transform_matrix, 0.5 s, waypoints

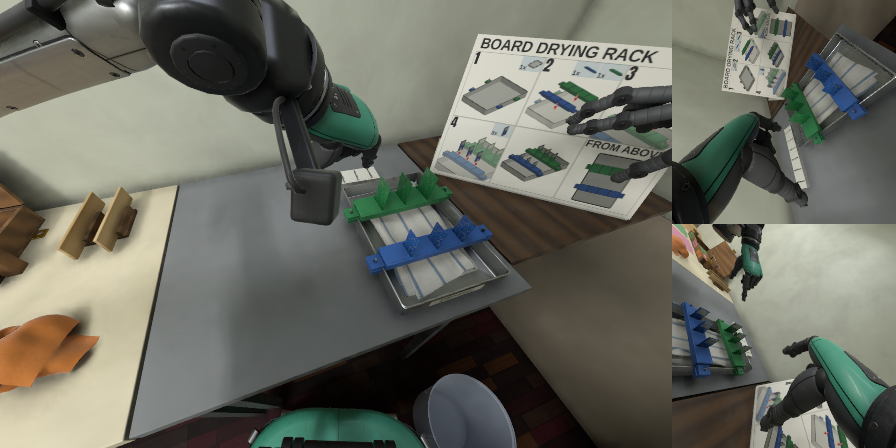R 513 -370 192, 48 39 -79, 29 78 56, 96, tips 15 -13 123, 23 102 125, 6 106 125, -10 40 66, -21 39 59. L 475 14 177, 39 24 -89, -47 88 3, 72, tips 15 12 123, 15 -105 124, 7 -44 74, -10 -40 66, -22 -39 59. Base. Head 1 32. Camera 215 2 369, 65 2 -76, 2 -100 -1
right matrix: -0.830 0.288 0.477 0.513 0.493 0.779 0.387 -0.370 -0.260 0.556 -0.789 0.192; gripper: 0.096; thumb: 0.015 -0.013 0.123; index: 0.023 0.102 0.125; middle: 0.006 0.106 0.125; ring: -0.010 0.040 0.066; little: -0.021 0.039 0.059
left matrix: -0.790 -0.472 0.392 0.475 -0.408 0.881 0.239 0.014 -0.458 0.029 -0.889 0.177; gripper: 0.072; thumb: 0.015 0.012 0.123; index: 0.015 -0.105 0.124; middle: 0.007 -0.044 0.074; ring: -0.010 -0.040 0.066; little: -0.022 -0.039 0.059
base: 0.000 0.000 0.000
head: 0.025 0.565

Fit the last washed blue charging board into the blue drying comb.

right matrix: -0.831 0.288 0.475 0.510 0.492 0.780 0.387 -0.373 -0.259 0.556 -0.790 0.197; index: 0.023 0.105 0.125; middle: 0.006 0.106 0.126; ring: -0.010 0.040 0.065
left matrix: -0.784 -0.554 0.278 0.478 -0.518 0.832 0.197 0.108 -0.341 0.011 -0.940 0.192; thumb: 0.015 0.013 0.123; index: 0.015 -0.106 0.124; middle: 0.007 -0.043 0.074; little: -0.021 -0.039 0.059
